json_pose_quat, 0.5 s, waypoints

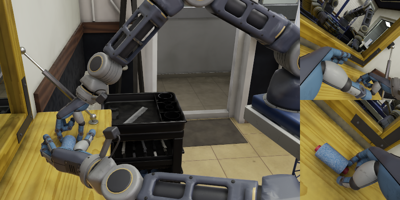R 859 -234 19, 4 21 -98, 98 -19 0, 20, tips 12 18 104, 13 62 106, 5 38 58, -8 34 52. L 865 -89 110, -14 -99 2, -99 14 7, 81, tips 12 10 103, 18 -89 104, 4 -89 105, -11 -90 102. Camera 876 500 457, -29 -86 -42, -95 32 0
{"right": {"position": [0.859, -0.234, 0.019], "rotation": [0.069, -0.765, -0.634, -0.085], "gripper": 0.020, "thumb": [0.012, 0.018, 0.104], "index": [0.013, 0.062, 0.106], "middle": [0.005, 0.038, 0.058], "ring": [-0.008, 0.034, 0.052]}, "left": {"position": [0.865, -0.089, 0.110], "rotation": [0.557, 0.477, -0.510, 0.450], "gripper": 0.081, "thumb": [0.012, 0.010, 0.103], "index": [0.018, -0.089, 0.104], "middle": [0.004, -0.089, 0.105], "ring": [-0.011, -0.090, 0.102]}}

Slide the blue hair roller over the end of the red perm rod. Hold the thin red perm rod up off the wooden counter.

{"right": {"position": [0.857, -0.245, 0.071], "gripper": 0.045, "thumb": [0.012, -0.005, 0.105], "index": [0.013, 0.083, 0.106], "middle": [0.005, 0.037, 0.062], "ring": [-0.008, 0.034, 0.055]}, "left": {"thumb": [0.012, 0.011, 0.104], "index": [0.018, -0.089, 0.105], "ring": [-0.010, -0.090, 0.102]}}
